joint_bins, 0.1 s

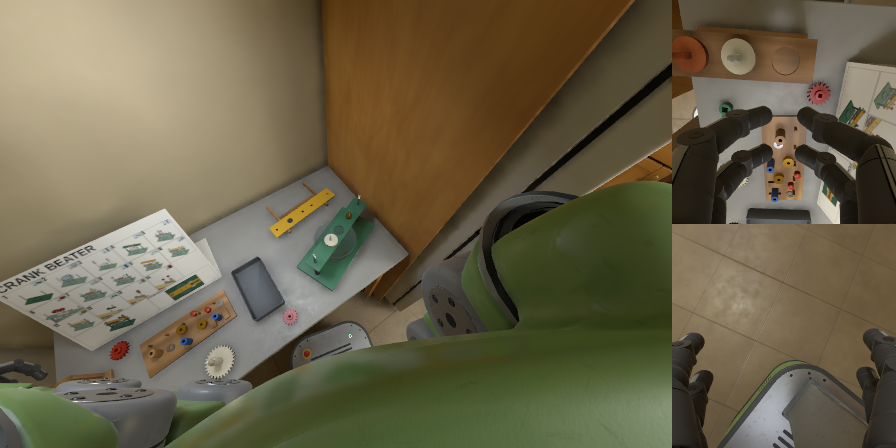R joints 0 -13 -13 19 133 26 83, -172 -259 566, -40 -25 -88, -64 76 8, 126, tips 18 -74 147, 18 74 147, -18 74 147, -18 -74 147. L joints 68 -8 87 33 122 145 -109, 248 610 1076, 0 -1 -100, 96 29 0, 20, tips 19 18 147, 18 -18 146, -18 -17 146, -18 18 146. Torso joints 831. Base. Head -20 60. Camera 93 -21 1661, 47 -17 -87, -34 -94 0

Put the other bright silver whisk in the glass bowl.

128 128 128 128 128 128 128 255 128 128 128 128 128 128 128 128 128 128 128 128 138 128 125 128 132 123 120 40 128 128 128 128 128 128 128 128 128 128 128 128 128 128 128 128 128 128
